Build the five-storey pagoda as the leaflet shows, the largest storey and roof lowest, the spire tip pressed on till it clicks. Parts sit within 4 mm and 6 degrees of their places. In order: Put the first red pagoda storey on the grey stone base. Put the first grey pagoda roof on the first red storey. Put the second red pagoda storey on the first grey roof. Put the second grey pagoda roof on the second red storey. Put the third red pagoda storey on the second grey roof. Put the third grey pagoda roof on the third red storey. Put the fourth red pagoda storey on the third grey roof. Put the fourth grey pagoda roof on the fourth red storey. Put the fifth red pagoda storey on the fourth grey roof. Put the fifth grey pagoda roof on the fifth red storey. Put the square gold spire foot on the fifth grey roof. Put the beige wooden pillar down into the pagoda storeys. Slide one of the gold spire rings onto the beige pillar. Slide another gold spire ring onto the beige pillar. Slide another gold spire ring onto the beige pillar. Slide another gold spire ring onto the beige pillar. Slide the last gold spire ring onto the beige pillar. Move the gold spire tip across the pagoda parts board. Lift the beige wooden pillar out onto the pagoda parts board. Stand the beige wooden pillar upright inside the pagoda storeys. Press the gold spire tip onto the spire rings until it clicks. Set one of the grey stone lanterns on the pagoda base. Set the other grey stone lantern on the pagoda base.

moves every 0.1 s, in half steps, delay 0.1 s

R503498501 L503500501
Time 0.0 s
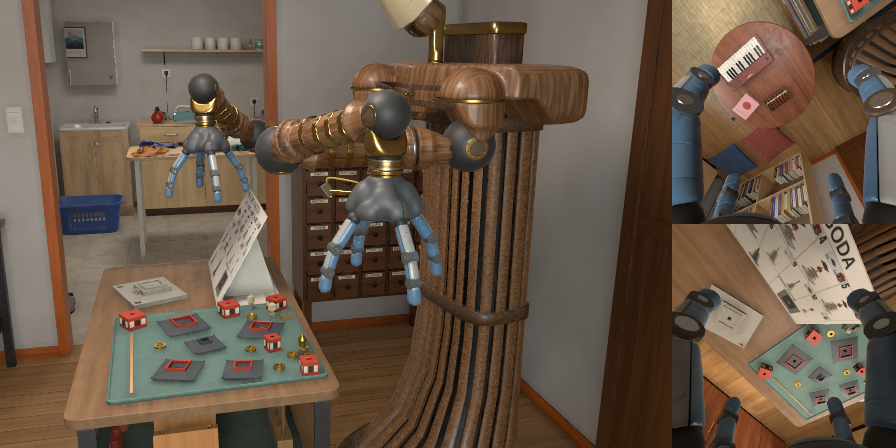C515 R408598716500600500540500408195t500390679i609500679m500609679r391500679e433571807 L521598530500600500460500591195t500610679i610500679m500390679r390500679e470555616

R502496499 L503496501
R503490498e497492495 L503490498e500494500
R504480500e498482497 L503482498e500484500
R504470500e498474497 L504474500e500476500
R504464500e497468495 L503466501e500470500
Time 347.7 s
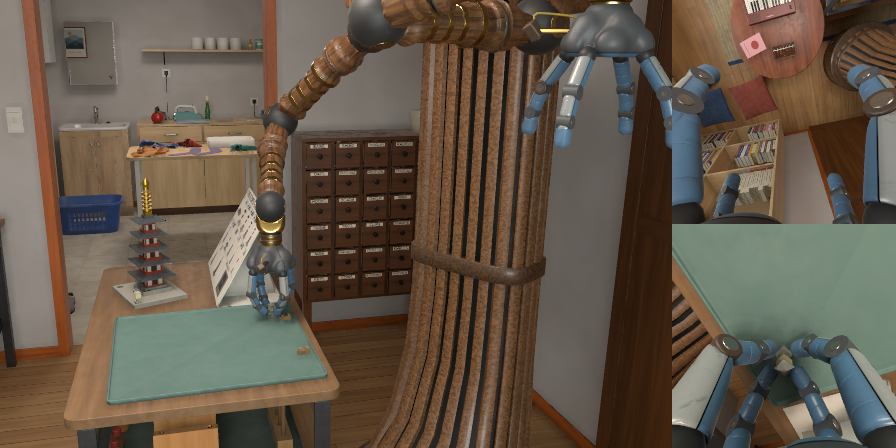C515 R456672679500600500439500580029t500476679i524500679m500524679r476500679e455555772 L598530502500600500428500569195t500610679i610500679m500390679r390500679e517488562

Rt500505500i495500500m500495500r505500500
Rt500505500i494500500m500495500r505500500
Rt500505500i495500500m500494500r505500500
Rt500505500i494500500m500494500r505500500
Rt500505500i494500500m500497500r506500500
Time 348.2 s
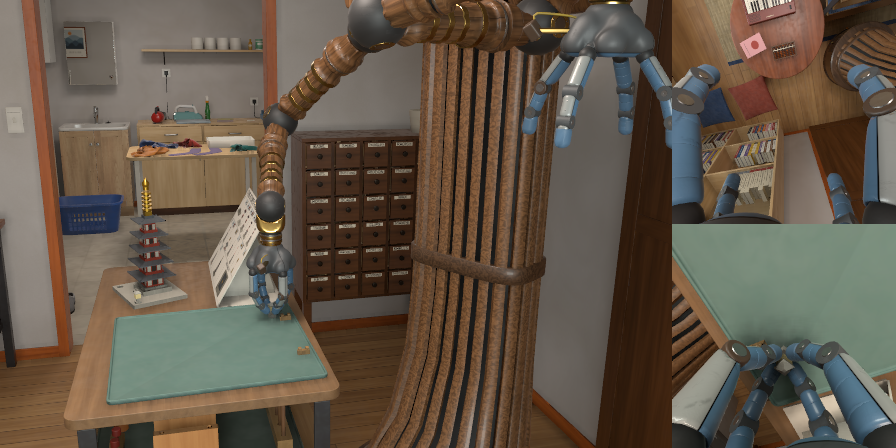C515 R456672679499600500439500580014t500484679i517500679m500517679r483500679e455555772 L598530502500600500428500569195t500610679i610500679m500390679r390500679e517488562

Rt500502498i495500497m500495497r504500497
Rt500505496i491500494m500490494r509500494
Rt500508494i487500491m500486491r513500491
R498500501m500488493r512501493
R498486501t500507496i488500493
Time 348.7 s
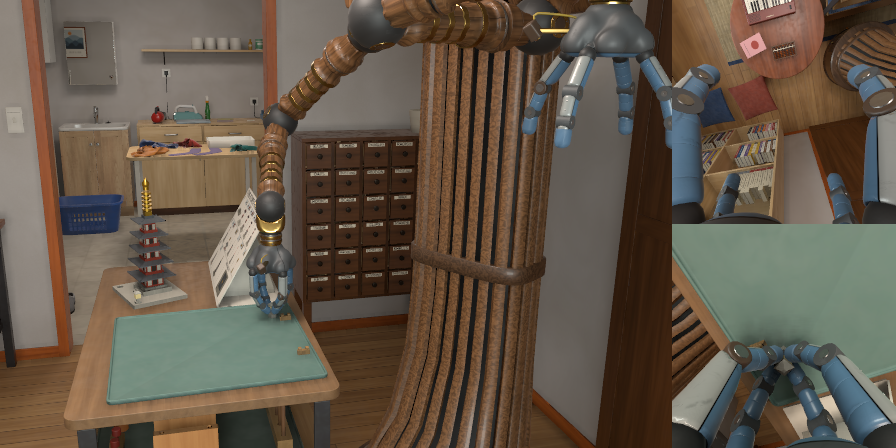C515 R456672679499600500439500580010t500485678i515500679m500515679r485499679e455555772 L598530502500600500428500569195t500610679i610500679m500390679r390500679e517488562

R497472499
R497462499
R497460499
R497468502
R497480499e491488501
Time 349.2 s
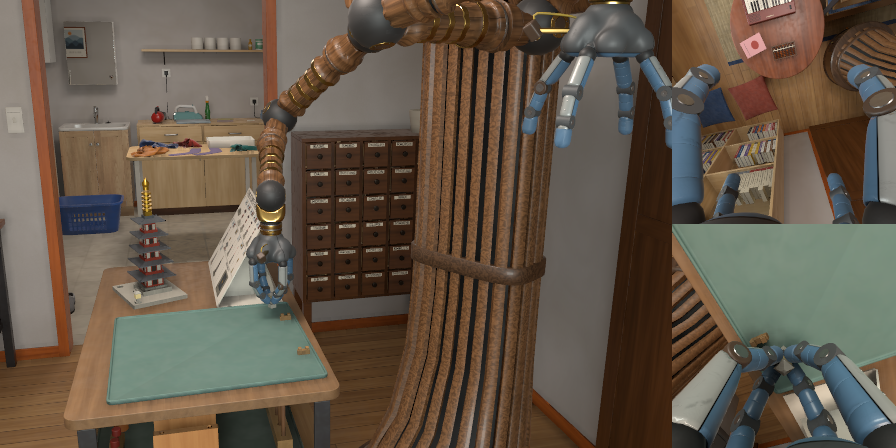C515 R456664679499600499439500580010t500485678i514500679m500515679r485499678e454552775 L598530502500600500428500569195t500610679i610500679m500390679r390500679e517488562

R497492499
hold
hold
hold
R489492502
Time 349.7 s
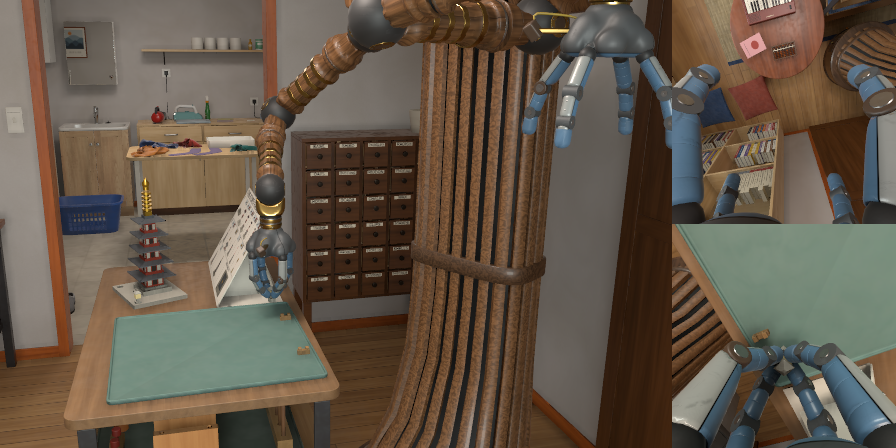C515 R456661679499600500439500580010t500485678i514500679m500515679r485499678e453550775 L598530502500600500428500569195t500610679i610500679m500390679r390500679e517488562

R478482502501502497500
R458472505
R442464508499502498500
R425454509499502498500
R415446511500502496500e469450507
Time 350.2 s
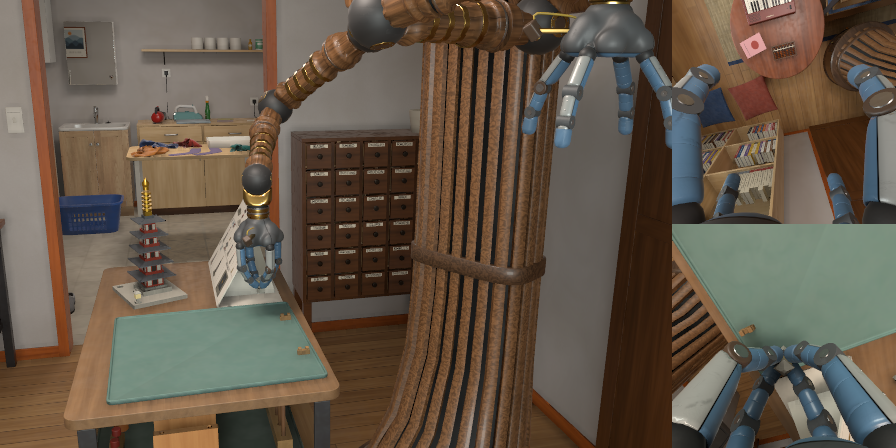C515 R446653681501600499441501580010t500485678i514500679m500515679r485499678e450545777 L598530502500600500428500569195t500610679i610500679m500390679r390500679e517488562

R413444512500502496500e467446507
R412444510499502498500e473452505
R412444510499504498500e476454503
R411442513500504496500e475452502
R411444513e476456499
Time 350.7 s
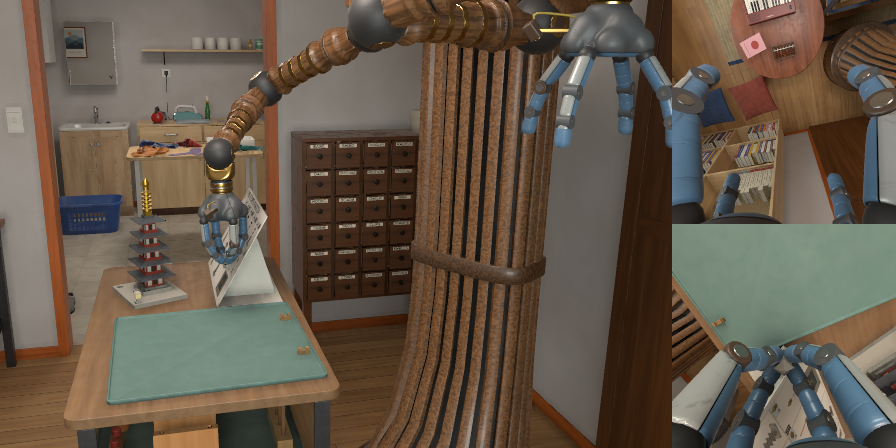C515 R423636684503600499443503582010t500485678i514500679m500515679r485499678e443532780 L598530502500600500428500569195t500610679i610500679m500390679r390500679e517488562

R410444511499502498500e477458498
R410444511499504498500e478458495
R411444513501504497500e476458492
R413446512501502497500e475462487
R410444511499502498500e477464486
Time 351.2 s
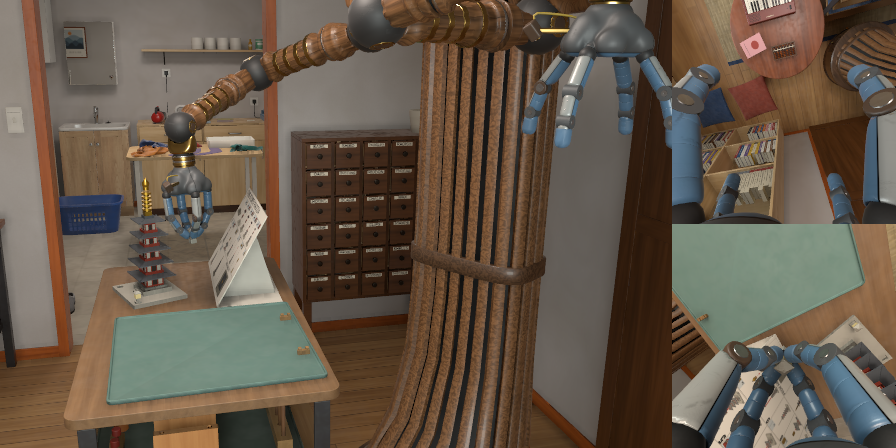C515 R399620687506600498445505583010t500485678i514500679m500515679r485499678e437520779 L598530502500600500428500569195t500610679i610500679m500390679r390500679e517488562

R410444511499504498500e476462484
R410444511501504497500
R413444512501502497500
R413444512499502498500
R411446513499502498500
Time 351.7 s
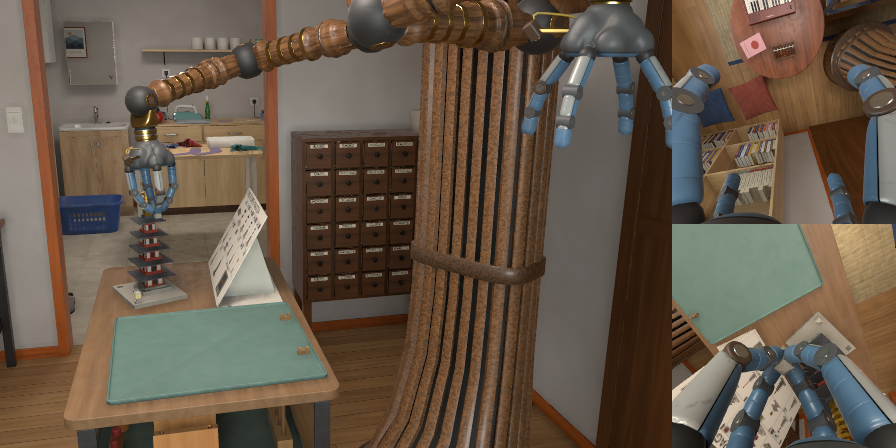C515 R375603690509600497447507585010t500485678i514500679m500515679r485499678e430510774 L598530502500600500428500569195t500610679i610500679m500390679r390500679e517488562

R411444513499502498500e473464468
R415446511501504497500e472462463
R419450511e473470460
R428458510500502500500e478476464
R437464509500502500500e479474466
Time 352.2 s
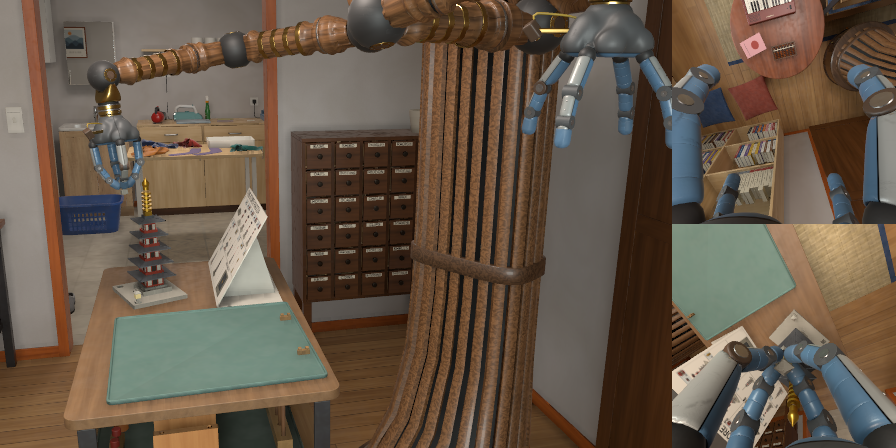C515 R353588693511599496450509586010t500485678i514500679m500515679r485499678e423502764 L598530502500600500428500569195t500610679i610500679m500390679r390500679e517488562

R450472507e481480470
R459478507500502500500
R470488505
R481496503
R489500502
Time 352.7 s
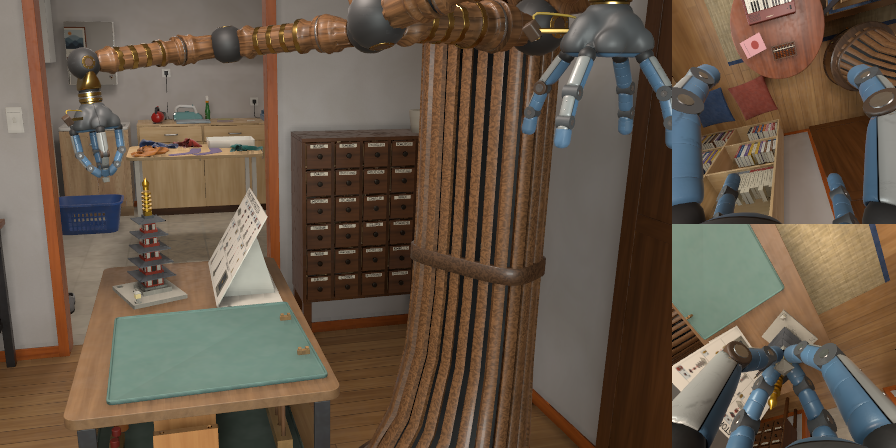C515 R342581695512599495451510587010t500485678i514499679m500515679r485499678e418499756 L598530502500600500428500569195t500610679i610500679m500390679r390500679e517488562

hold
hold
hold
B497495502
B490485504
B483475506
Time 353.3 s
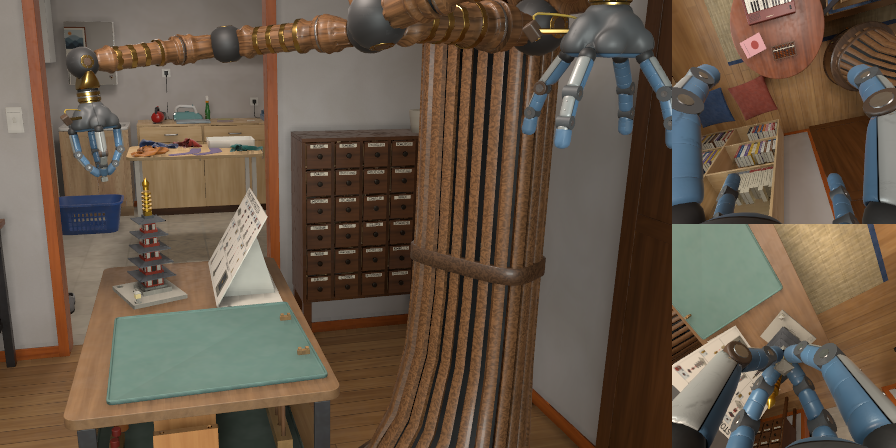C515 R341580695512599496451509587010t500485678i514499679m500515679r485499678e418498756 L598530502500600500428500569195t500610679i610500679m500390679r390500679e517488563

B478466508
B473458510
B470452511
B468450511
Rm501488494r512502494 B468450512
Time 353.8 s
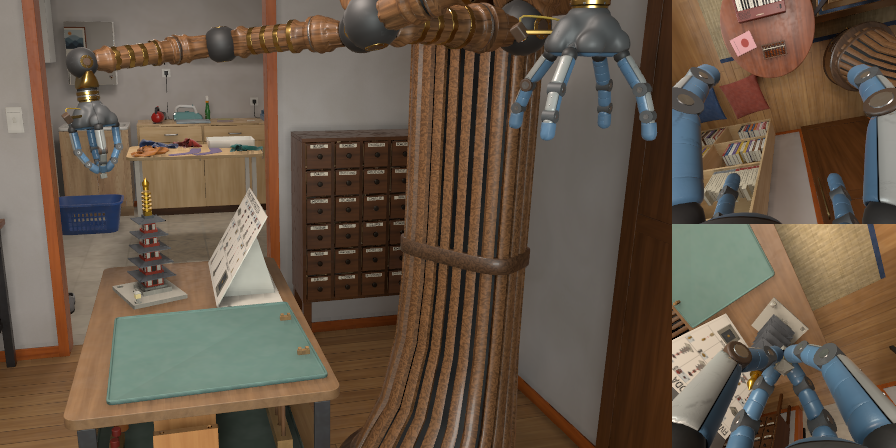C515 R335581711512599496448509585010t500485678i514499679m500515679r485499678e410499774 L598530527500600500426500567195t500610679i610500679m500390679r390500679e515488585

B469451512
B471455511
B475462509
B480469507
B486478505
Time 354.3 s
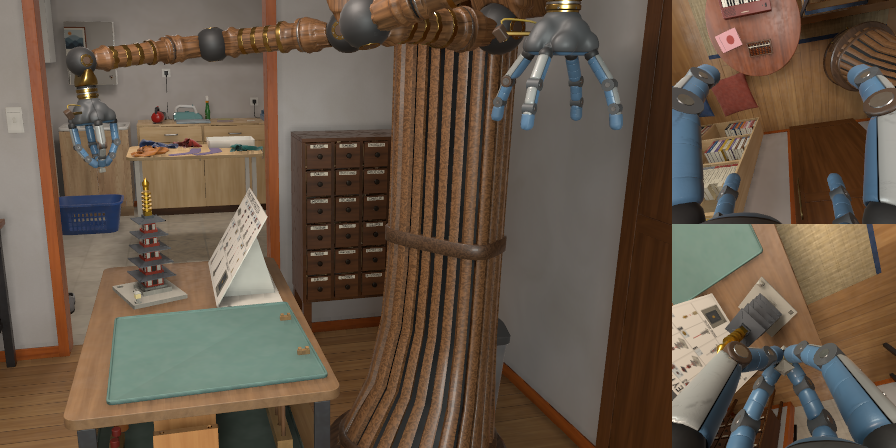C515 R328580730512599496445510583010t500485678i514499679m500515679r485500679e399499795 L598530557500600500423500564195t500610679i610500679m500390679r390500679e513488611

B492488503
hold
hold
R496504498
hold
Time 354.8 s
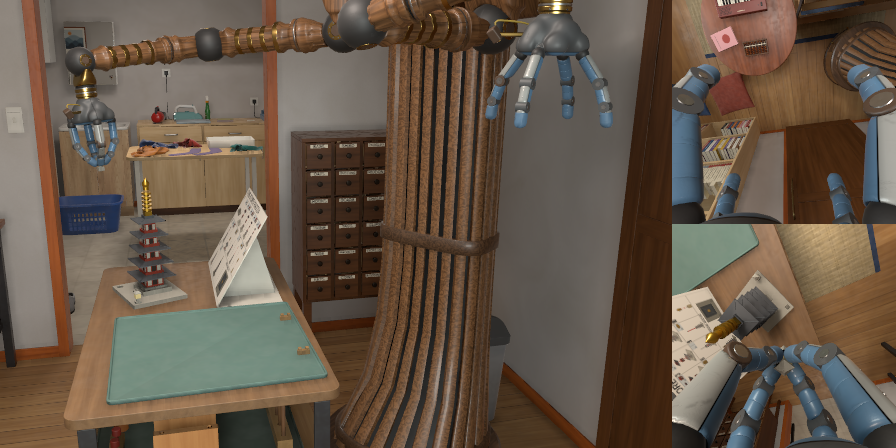C515 R326580734512599497444509582010t500485678i514499679m500515679r485500679e396499800 L598530564500600500422500563195t500610679i610500679m500390679r390500679e512488617

hold
hold
hold
hold
hold
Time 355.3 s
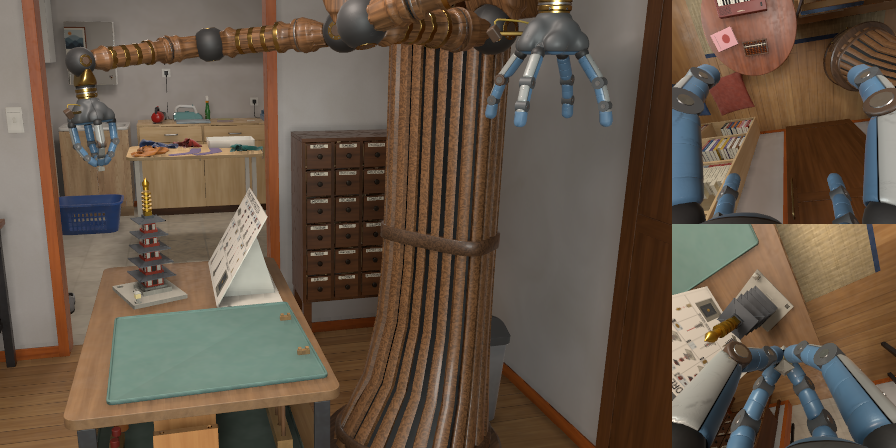C515 R325581735512599497444510582010t500485678i514499679m500515679r485500679e396499801 L598530565500600500422500563195t500610679i610500679m500390679r390500679e511488618

hold
R496508500 L496504500
R495518503e501512506 L495514503e506514494
R495534503e501526506 L495528503e507530493
R496548500e501538506 L496542500e506542491
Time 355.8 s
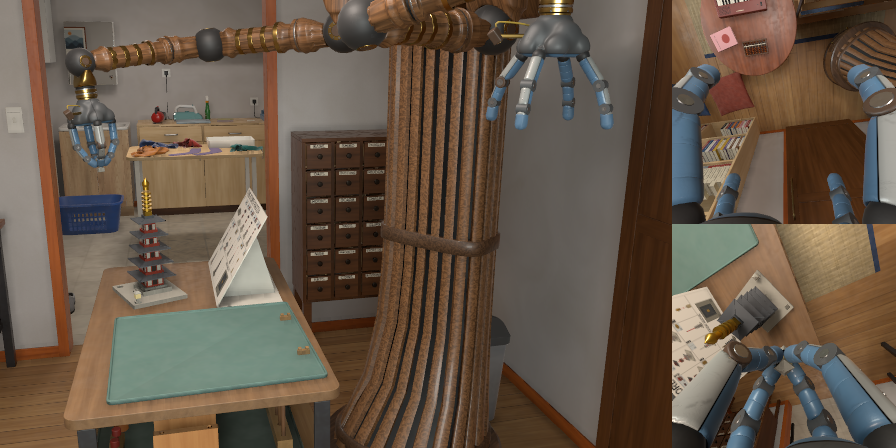C515 R325582734512599497444509582010t500485678i514499679m500515679r485500679e396500801 L598531564500600500422500563195t500610679i610500679m500390679r390500679e511489618

R496554498e502546503 L496552498e505548492
R496554498e502542503 L496552498e506546494
R496546498e500536504 L496544498e506538494
R497544499e501538506 L496542500e506540494
R497546502e501538506 L496542500e507542493
